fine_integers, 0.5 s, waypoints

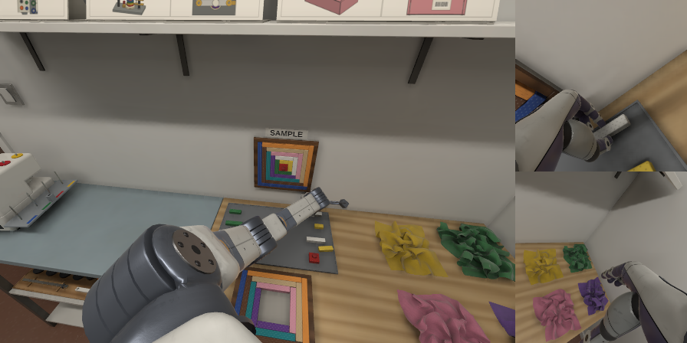R 595 35 522, 0 0 -100, 100 0 0, 96, tips 15 -12 123, 21 106 124, 4 106 125, -13 107 122, -28 104 102. L 656 542 23, 6 7 -100, -63 -77 -9, 5, tips 15 -32 124, 16 -61 125, 7 -43 73, -10 -40 65, -21 -39 59. Base. Camera 95 75 738, 42 70 -58, 86 -52 0
59456,3454,52230,22214,22214,2,9600,1493,-1203,12307,2112,10564,12425,394,10632,12533,-1255,10667,12163,-2815,10435,10223,65625,54192,2257,-28752,10250,-480,544,1513,-3178,12420,1550,-6097,12489,667,-4348,7326,-981,-4040,6527,-2101,-3925,5870,0,0,0

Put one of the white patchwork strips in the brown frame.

59484,3472,52229,22214,22211,3,9600,1492,-1200,12307,2113,10562,12425,393,10631,12533,-1256,10666,12164,-2816,10434,10224,65521,54021,4057,-28751,10250,-479,0,1607,-4358,12023,1761,-4960,12169,672,-4357,6806,-971,-4026,5916,-2076,-3933,5403,6,-8,1
